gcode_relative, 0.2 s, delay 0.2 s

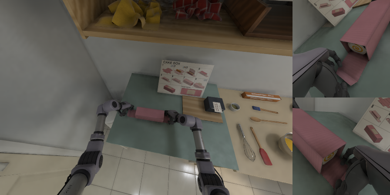R 521 -176 0, -10 24 -96, 98 17 -6, 23, tips 16 21 108, 23 74 110, 5 44 74, -11 40 66, -27 38 60. L 579 155 11, -14 -2 -99, -78 62 10, 25, tips 16 -20 109, 24 -76 112, 5 -44 74, -11 -40 66, -27 -37 60. Base. Head 0 57. Camera 230 0 786, 54 0 -84, 0 -100 0

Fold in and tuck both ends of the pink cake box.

T1 G91 G1 X-0.2 Y0.5 Z-0.3 A0.0 B0.0 C0.0 S26.4
T1 M100 (index) 0.1 -1.2 1.0
T2 G91 G1 X1.2 Y-1.5 Z-6.9 A-1.8 B-3.8 C-2.1 S22.8
